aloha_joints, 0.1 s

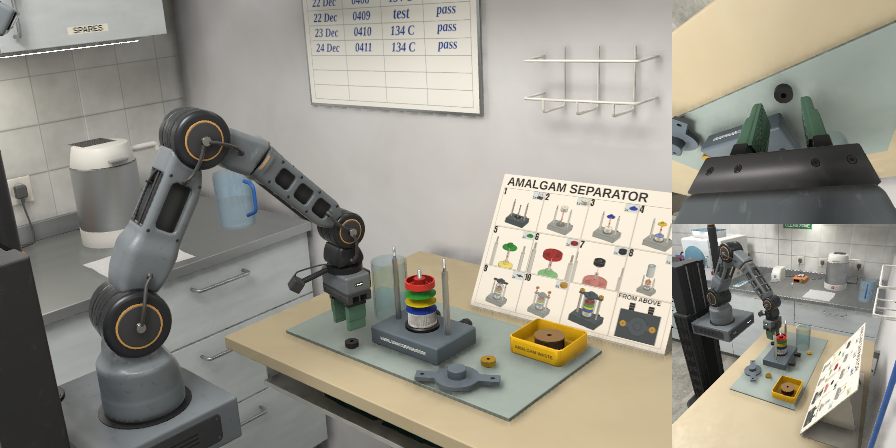R joints 12 23 113 0 44 0, 466 -89 71, 1 0 -100, 21 98 0, 40. Torso joints 536. Base. Camera -456 -1121 690, 63 72 -29, 73 -68 -9
[0.217, 0.398, 1.973, 0.001, 0.766, -0.002, 0.43, 0.536, 0.000, 0.000, 0.000]

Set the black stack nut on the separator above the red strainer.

[0.217, 0.439, 1.977, 0.003, 0.720, 0.000, 0.43, 0.536, 0.000, 0.000, 0.000]
